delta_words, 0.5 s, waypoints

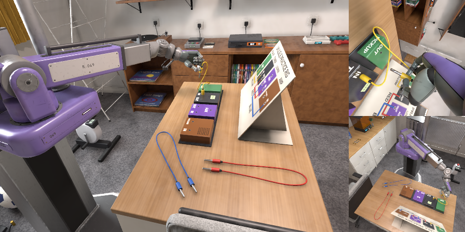R 105 398 1023, 65 44 -62, 63 13 76, 0, tips 19 37 104, 19 58 104, 7 32 70, -8 28 64, -17 31 56. Base. Camera 550, -5 54 84, 100 9 0

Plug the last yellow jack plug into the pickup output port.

R right 24 down 48 away 25 cw 8 tipright 11t502520484i504482487m500500501r500500499l500500501 B500500500
